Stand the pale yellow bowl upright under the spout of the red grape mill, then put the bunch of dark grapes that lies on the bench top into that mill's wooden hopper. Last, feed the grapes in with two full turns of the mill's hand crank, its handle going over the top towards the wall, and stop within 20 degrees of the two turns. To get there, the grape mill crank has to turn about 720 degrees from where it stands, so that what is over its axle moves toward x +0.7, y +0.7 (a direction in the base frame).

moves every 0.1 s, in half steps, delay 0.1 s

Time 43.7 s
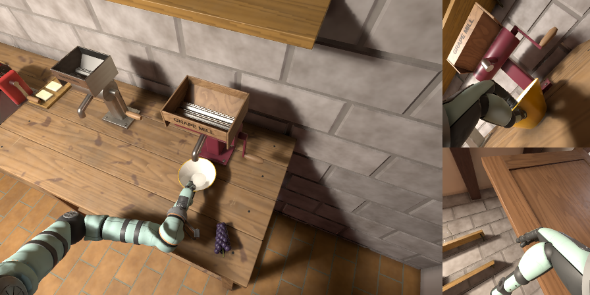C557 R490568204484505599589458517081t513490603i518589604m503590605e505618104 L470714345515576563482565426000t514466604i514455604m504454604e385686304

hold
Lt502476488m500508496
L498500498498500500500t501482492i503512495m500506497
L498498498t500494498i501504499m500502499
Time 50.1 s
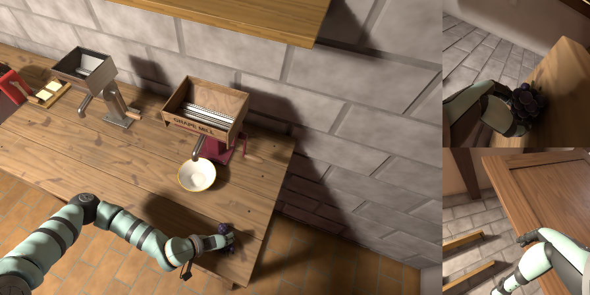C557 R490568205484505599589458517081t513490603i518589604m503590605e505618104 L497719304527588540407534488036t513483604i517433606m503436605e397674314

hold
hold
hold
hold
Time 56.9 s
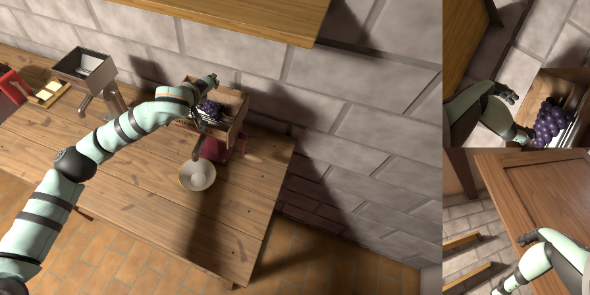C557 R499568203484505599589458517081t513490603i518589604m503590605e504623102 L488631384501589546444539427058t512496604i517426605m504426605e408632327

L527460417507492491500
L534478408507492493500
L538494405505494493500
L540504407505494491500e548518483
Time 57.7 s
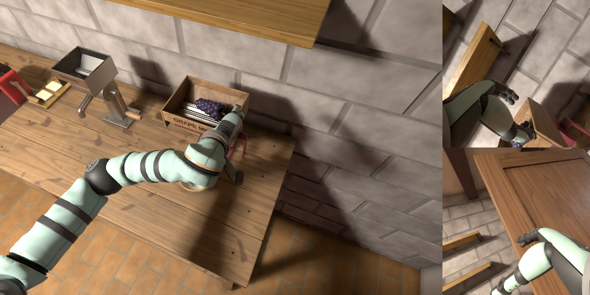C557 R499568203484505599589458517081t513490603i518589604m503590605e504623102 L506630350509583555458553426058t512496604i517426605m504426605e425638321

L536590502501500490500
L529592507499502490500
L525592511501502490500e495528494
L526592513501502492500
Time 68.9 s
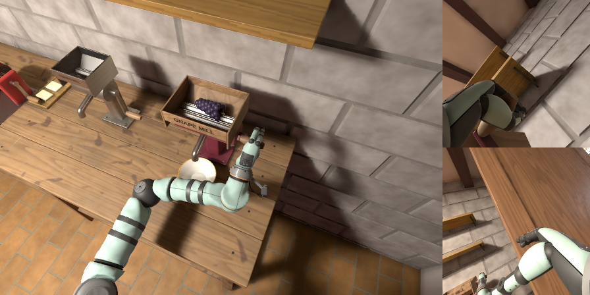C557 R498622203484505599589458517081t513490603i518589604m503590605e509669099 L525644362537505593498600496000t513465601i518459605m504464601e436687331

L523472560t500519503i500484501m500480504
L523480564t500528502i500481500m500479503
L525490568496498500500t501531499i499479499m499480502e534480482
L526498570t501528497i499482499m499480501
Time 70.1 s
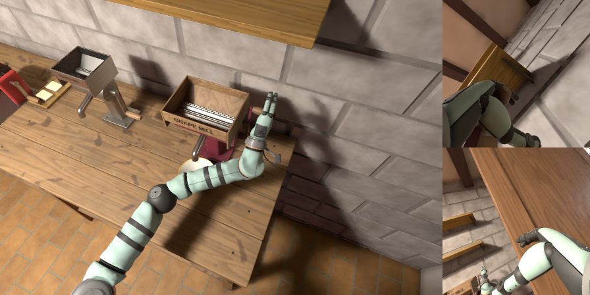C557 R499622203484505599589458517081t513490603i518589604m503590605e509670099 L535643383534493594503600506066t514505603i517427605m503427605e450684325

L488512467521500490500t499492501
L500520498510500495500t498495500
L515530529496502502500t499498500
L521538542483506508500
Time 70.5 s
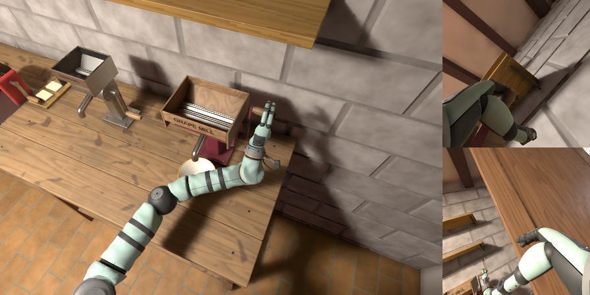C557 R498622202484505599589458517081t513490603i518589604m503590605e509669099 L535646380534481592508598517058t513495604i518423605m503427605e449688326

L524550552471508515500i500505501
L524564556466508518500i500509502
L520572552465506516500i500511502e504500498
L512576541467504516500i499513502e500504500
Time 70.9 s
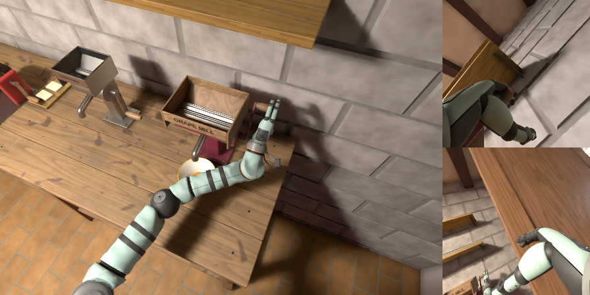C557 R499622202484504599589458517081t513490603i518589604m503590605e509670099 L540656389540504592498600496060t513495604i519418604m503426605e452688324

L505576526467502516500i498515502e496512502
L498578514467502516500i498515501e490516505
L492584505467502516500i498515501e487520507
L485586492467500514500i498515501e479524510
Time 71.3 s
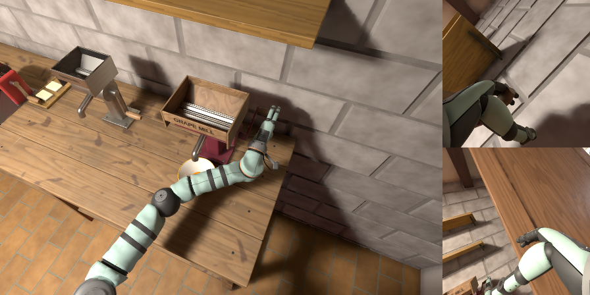C557 R499622202484505599589458517081t513490603i518589604m503590605e509670099 L542673394539532587486595471058t513495604i519423605m503426605e452689324

L478582480467500514500i497514501
L472576469467500514500
L467570457469500513500i497511500
L464560448469500513500
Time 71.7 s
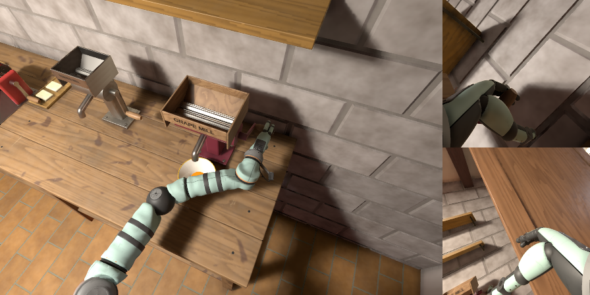C557 R499622203484505599589458517081t513490603i518589604m503590605e509669099 L539690388533557575477582448055t513495604i519428606m503426605e446693327

L461550440467500514500i497509500e467510514
L460540430467502514500i498508500
L464532425471502513500i498507500
L466518427475500513500i499507500
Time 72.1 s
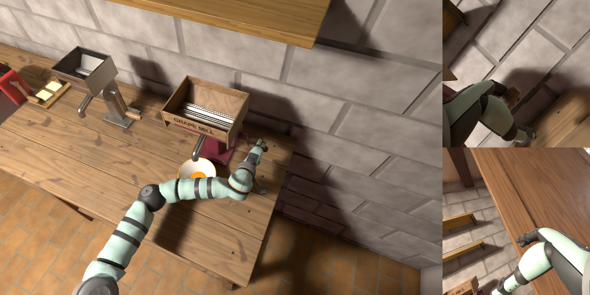C557 R498622203484505599589458517081t513490603i518589604m503590605e509669099 L531701375527576559469565431055t513495604i517429605m503426605e438695330

L471508435481500510500
L481502458490500505500i500506500
hold
L502498500500502500500
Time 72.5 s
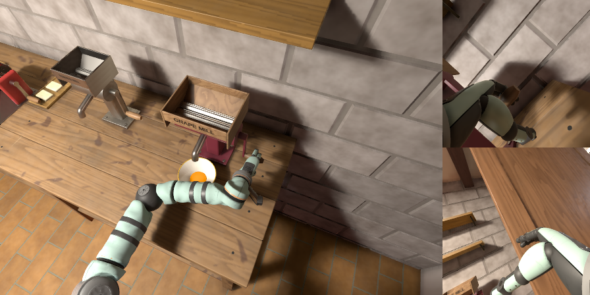C557 R499622203484505599589458517081t513490603i518589604m503590605e509669099 L527703366522584550466555423056t513495604i516428605m503426605e436696331

L507496513i501506501
L510496521
L511496523i501497500
L506496515i501494499
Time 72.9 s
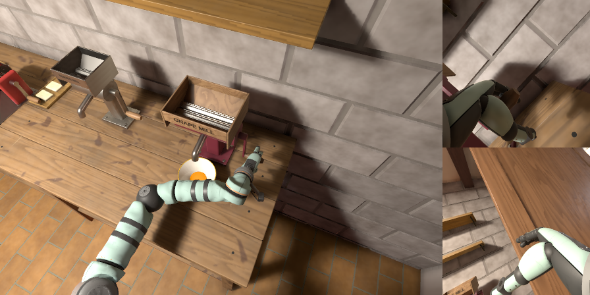C557 R498622202484505599589458517081t513490603i518589604m503590605e509669099 L529703369523584550466555424053t513495604i517433606m503426605e437696331

hold
Li500496500
Li500498500
hold
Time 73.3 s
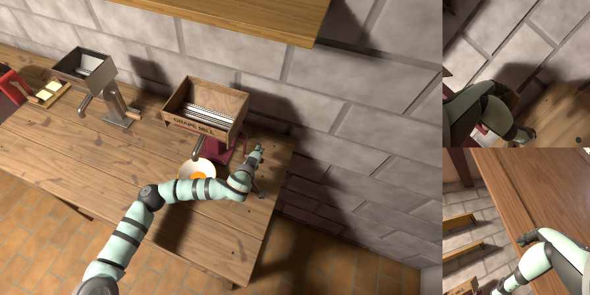C557 R498622203484505599589458517081t513490603i518589604m503590605e509669099 L530703371523584550466555424056t513495604i518427605m503426605e438696330

hold
L500498500504500498500t500494500i500505500m500505500
L500498500508500497500
L500498500510500497500t500494500i500505500m500505500
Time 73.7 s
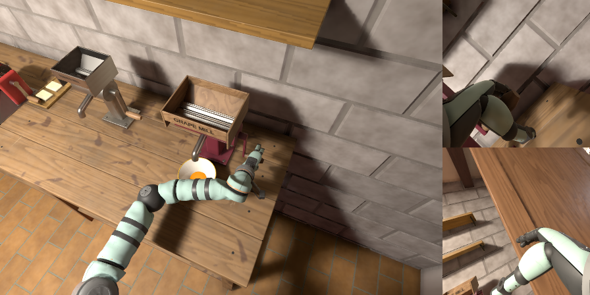C557 R499622203484505599589458517081t513490603i518589604m503590605e509669099 L530703371524582552466557425051t513493604i518429605m503429605e438696330

L498498502510500495500t500495500i500505500m500505500
L498498500t500496500i500505500m500505500
Lt500496500i500505500m500505500
Lt500496500i500505500m500505500
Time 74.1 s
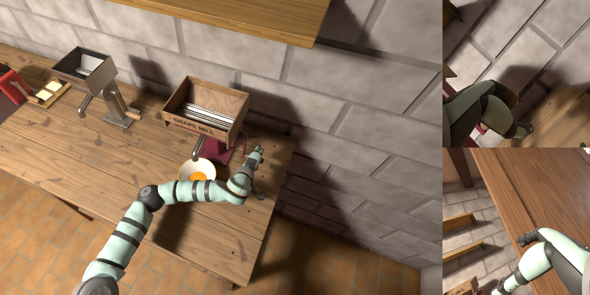C557 R498622203484505599589458517081t513490603i518589604m503590605e509669099 L530703372525579556468561428039t513487604i518435605m503435605e437697331

Lt500496500i500505500m500505500
Lt500496500i500505500m500505500
Lt500496500i500505500m500505500
Lt500496500i500505500m500505500
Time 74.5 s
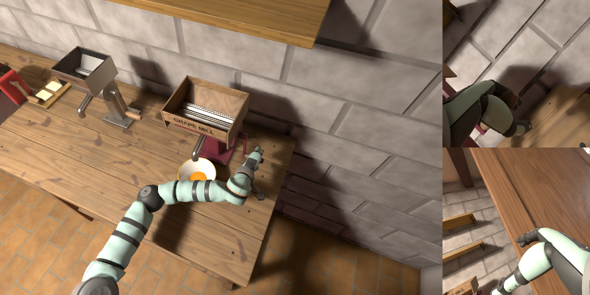C557 R498622203484505599589458517081t513490603i518589604m503590605e509669099 L530703372525579556468561428029t513483604i518441605m503441605e437697331

Lt500496500i500505500m500505500
Lt500496500i500505500m500505500
Lt500496500i500505500m500505500
Lt500496500i500505500m500505500
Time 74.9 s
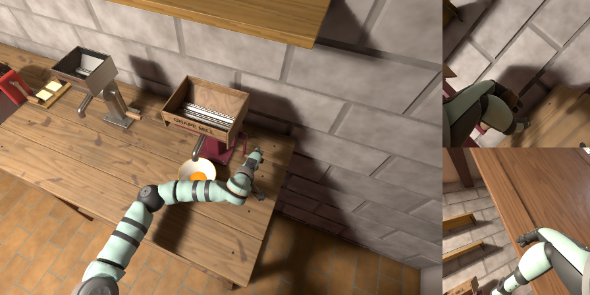C557 R498622203484505599589458517081t513490603i518589604m503590605e509669099 L530703372525579556468561428018t513478604i518447605m503447605e437697331

Lt500496500i500505500m500506500
Lt500496500i500505500m500506500
Lt500496500i500506500m500506500
Lt499496500i500506500m500505500
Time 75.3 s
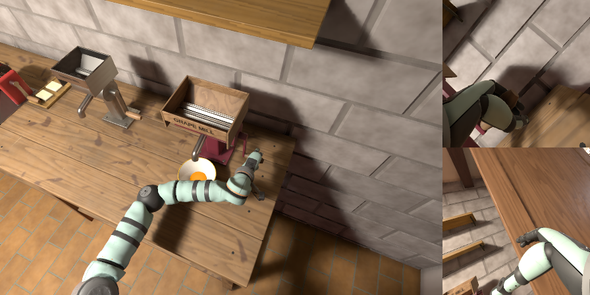C557 R498622203484505599589458517081t513490603i518589604m503590605e509669099 L530703372525579556468561428007t513474604i518453606m503454606e437697331

Lt499495500i500504500
Lt500495500i500501499
L495496492502500500500t500495500i500502499
L485494471504500500500t500495500
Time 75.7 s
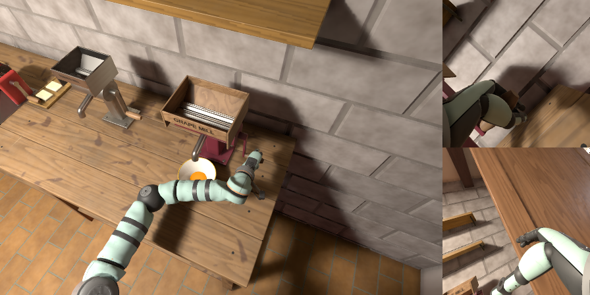C557 R499622203484505599589458517081t513490603i518589604m503590605e509669099 L530703372525579555468561427000t513468605i518453607m503458606e437697331

L476490448504500498500t500498499i500506498m500501499e484504504
L469480433506502495500t501490496i499515495m500505498e483500506
L466470427508502495500t503477488i497523489m501509495
L469458433517500492500t505467478i495529483m501513492
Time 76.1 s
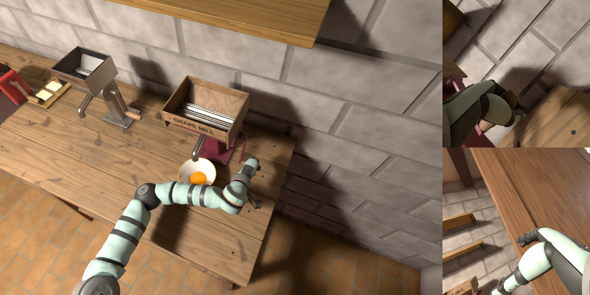C557 R499622204484505599589458517081t513490603i518589604m503590605e509669099 L526701363526578557468563429000t513463603i519457606m503460605e434697332

L473448439527500489500t505470480
L478440444533502486500t505472481
L481432452535502484500
L483424458534502482500t506473482e502488500
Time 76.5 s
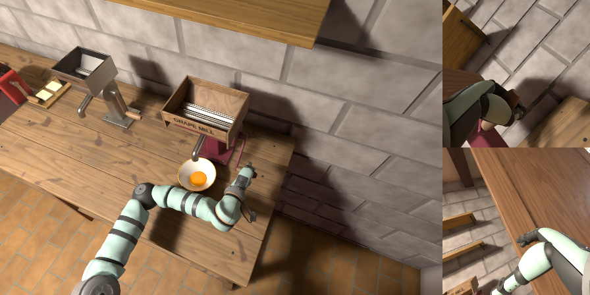C557 R499622204484505599589458517081t513490603i518589604m503590605e509669099 L522691354531565570473576441000t512460602i518459605m504462604e432697332

L486420463534500482500i496525485e504482500
L489416471535500484500
L492416479533500486500
L495418487531500487500
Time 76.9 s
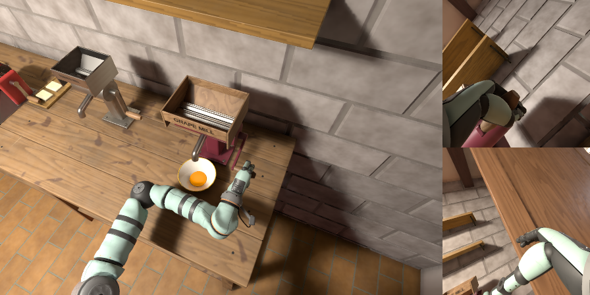C557 R499622204484505599589458517081t513490603i518589604m503590605e509669098 L520676350537542583483591461000t512461602i518461605m504462603e432694332

L497416492529500487500
L498420498525498489500t507471481i497521486e506470499
L500430504521498490500e506472499
L498452500513500493500i497521487
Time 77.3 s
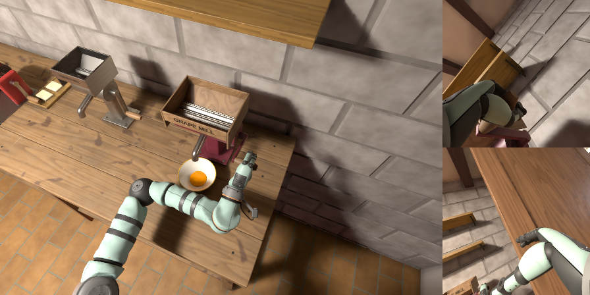C557 R499622203484505599589458517081t513490603i518589604m503590605e509669098 L521662351538522590491598480000t512461602i518463604m504462603e432689333

L495468494i497520488
hold
L493480489t507470481i497521486
L493484491t505477487i497516491m500507496
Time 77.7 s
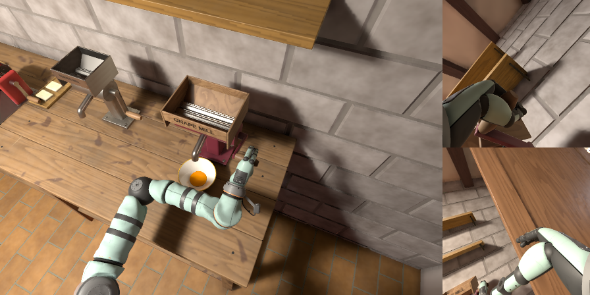C557 R499622204484505599589458517081t513490603i518589604m503590605e509669099 L521658352539517591492598484000t512461602i518462604m504462603e432687333

L498468502504498498500t502492497i499505498m500503499
L506448515508496495500t500501500i500499500m500499500
L511440527508498495500i499500500
L514444537508498497500t500500499i499500500m500497500
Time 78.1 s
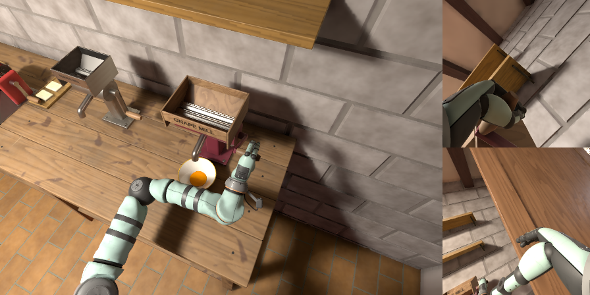C557 R498622203484505599589458517081t513490603i518589604m503590605e509669099 L522652355537511592495599490000t512465602i518460605m504462603e433686332

L517450544510498497500t500500499i500498500m500496500e519476492
L519454550508498495500t500504500i500494500m500491500e523476489
L520462554504498498500t500513502i501486501m500485502
L523474560500498500500t502521502i500481501m500483502
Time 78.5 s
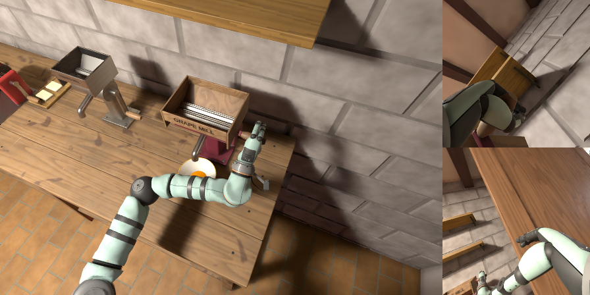C557 R498622203484505599589458517081t513490603i518589604m503590605e509669099 L527642364536503593499600497000t511470602i518458605m504456603e436681331

L525484568t502527501i500478500m500481502
L526492570496496502500t503530498i500480499m500480500
L526498570t502524497i500485499m500485500
L523502566494500501500t503515497
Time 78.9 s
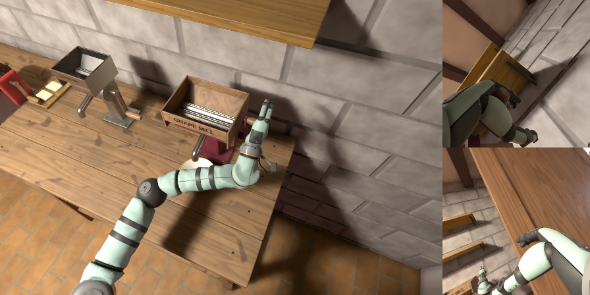C557 R499622203484505599589458517081t513490603i518589604m503590605e509669099 L532640377534503594498600498058t514503603i518432605m504432605e443679328

L523512562492500503500t501506498
L518518554t501499500
L507516525504500498500t501495501
L495512494513500493500t501492502
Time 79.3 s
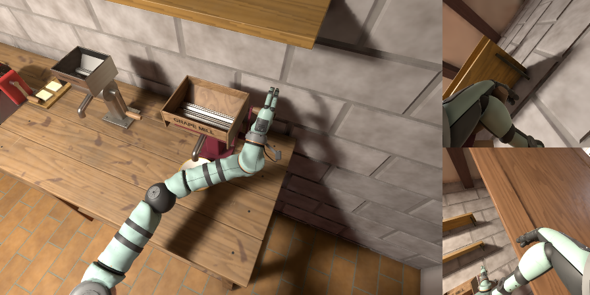C557 R498622202484504599589458516081t513490603i518589604m503590605e509669099 L536641387534505594498600496073t516512601i518427605m504427605e450679324

L491514475519500490500t501491502
L486516463525498489500t499490502e491520507
L486512459525500489500t498491502
L488510467521502490500t498492501
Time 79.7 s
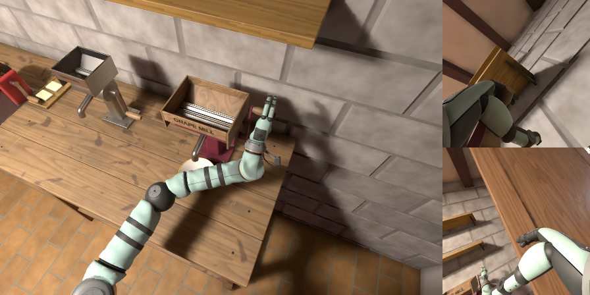C557 R499622203484505599589459517081t513490603i518589604m503590605e509670099 L535644381534488593505599511062t516501604i518426605m504427605e448682326

L502520498510500495500t497495501
L515530529496502502500
L521536542483506510500
L522548552471506515500i500505501
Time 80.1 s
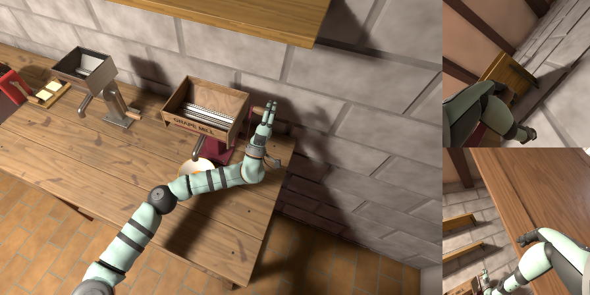C557 R498622202484504599589458516081t513490603i518589604m503590605e509669098 L536647381535484592507599515059t513495605i518420604m504427605e450685325

L522562554467508516500i499509502
L519572550465508516500i499511502
L512578541465504516500i498513502
L505578528467502516500i498515502m499500500
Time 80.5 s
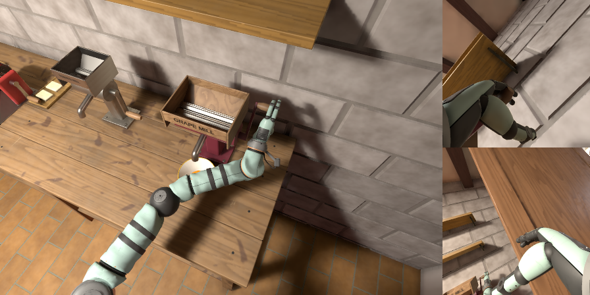C557 R499622202484505599589458517081t513490603i518589604m503590605e509669099 L541660391540511591496599490060t513495605i519419604m504427605e452685324

L498580514467502516500i498515502e493510507
L492582503467502514500i498515502
L485584492467500514500i498515502
L478582480469500515500i497514501
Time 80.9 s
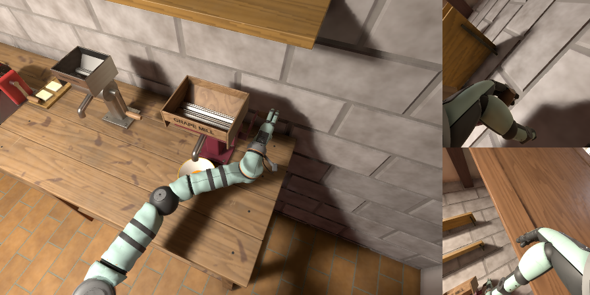C557 R499622203484505599589458517081t513490603i518589604m503590605e509669099 L542678393538539584484592465057t513495605i519424606m503427605e450687325

L472576469469500513500i497513500
L467570459467500514500e468512518
L464560448467500514500e465506516
L461550438467500514500i498508500e467506514
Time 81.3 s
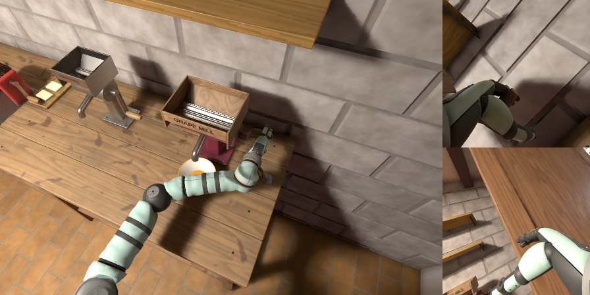C557 R499622203484505599589458517081t513490603i518589604m503590605e509669099 L537694386532562572475579444055t512495605i518429606m503427605e443690329

L462540430469502513500
L464532425471502513500i499507500
L466518427475500513500
L471506437481500510500i500506500
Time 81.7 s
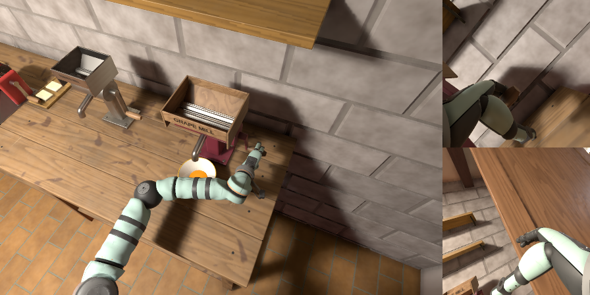C557 R499622203484505599589458517081t513490603i518589604m503590605e509669099 L530702371525579556468561428055t512495605i517429606m503427605e436691331

L481502458488502505500
L492500481i500506500
L502498500i500506500
L507496513
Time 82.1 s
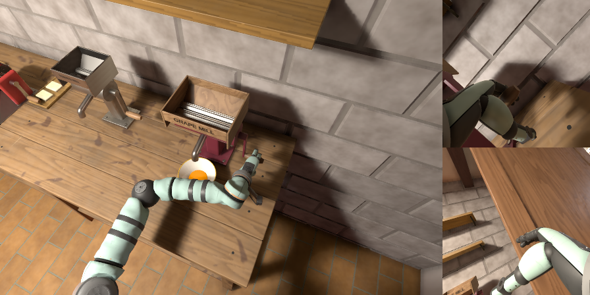C557 R498622203484505599589458517081t513490603i518589604m503590605e509669099 L527703366522584549466554423055t512495605i517429605m503427605e434690332

L510496521i500503500
L511496525i501497500
L506496515i501494500
Li501494500
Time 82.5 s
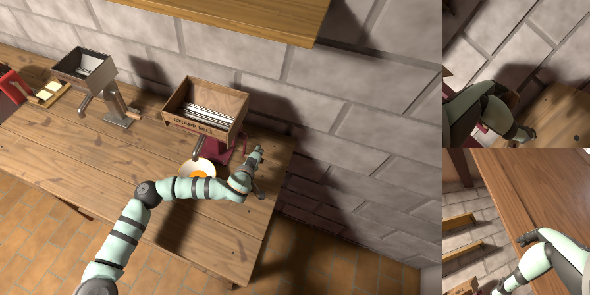C557 R499622203484505599589458517081t513490603i518589604m503590605e509669099 L530703371523584550466554423053t512495605i517431605m503427605e437690331

hold
hold
hold
hold
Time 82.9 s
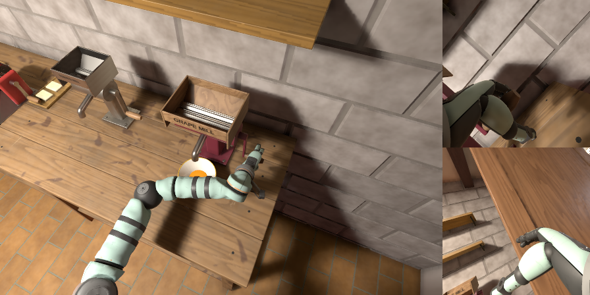C557 R498622203484505599589458517081t513490603i518589604m503590605e509669099 L530703371523584550466555424056t512495605i518427605m503427605e437690331

L493478487t500506500i500493500m500493500
L487454473t500507500e500480500
L482436466e500474500
L482426460e504474498
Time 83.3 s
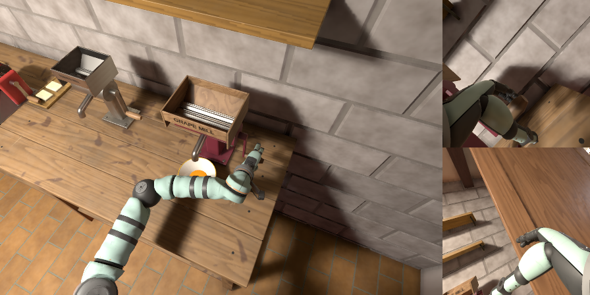C557 R499622203484505599589458517081t513490603i518589604m503590605e509669099 L528696367523584550466555424067t512501605i518421606m503421605e436688331

L482422464i500499500e506474497
L485420469e512472495
L489430477
L492442481
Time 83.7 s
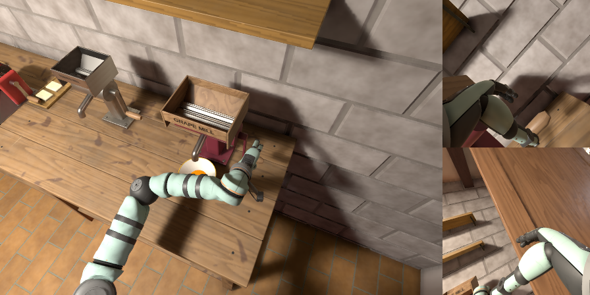C557 R498622203484505599589458517081t513490603i518589604m503590605e509670099 L525680360523584550466555424070t512502605i518419606m503420605e436682331

L493466489
hold
hold
hold
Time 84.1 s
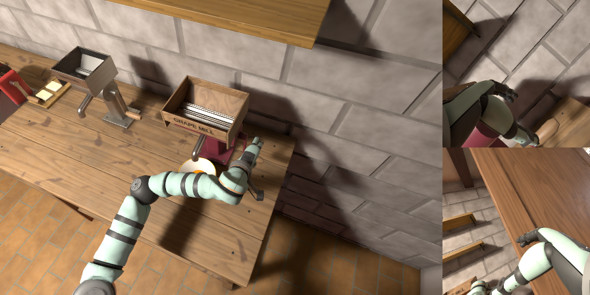C557 R498622203484505599589458517081t513490603i518589604m503590605e509669099 L524674358523584550466555424070t512502605i518419606m503420605e437679330

hold
hold
hold
hold
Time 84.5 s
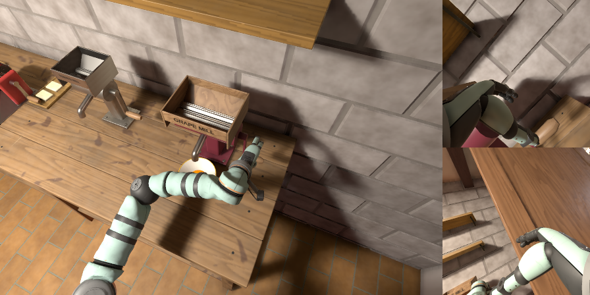C557 R498622203484505599589458517081t513490603i518589604m503590605e509669099 L524674358523584550466555424070t512502605i518419606m503420605e437679330

hold
hold
hold
hold
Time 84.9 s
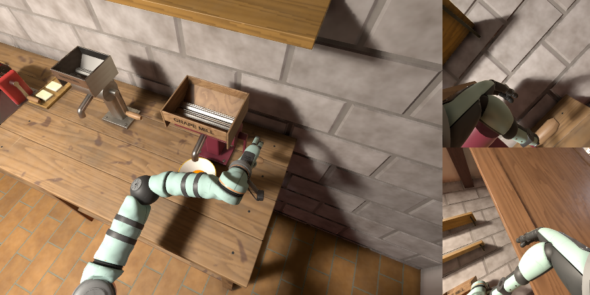C557 R498622203484505599589458517081t513490603i518589604m503590605e509669099 L524674358523584550466555424070t512502605i518419606m503420605e437679330

hold
hold
hold
hold
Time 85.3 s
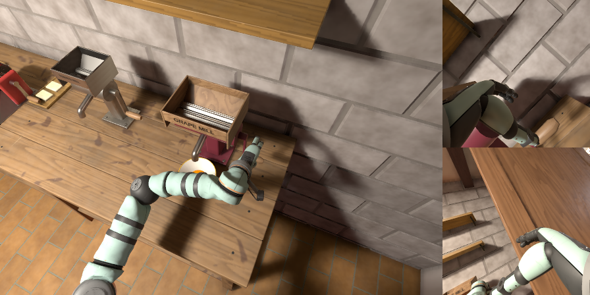C557 R498622203484505599589458517081t513490603i518589604m503590605e509669099 L524674358523584550466555424070t512502605i518419606m503420605e437679330

hold
hold
hold
hold
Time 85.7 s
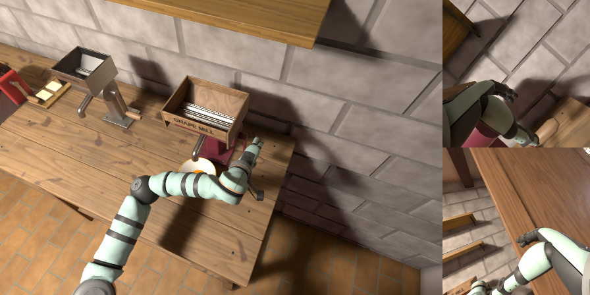C557 R498622203484505599589458517081t513490603i518589604m503590605e509669099 L524674358523584550466555424070t512502605i518419606m503420605e437679330

done
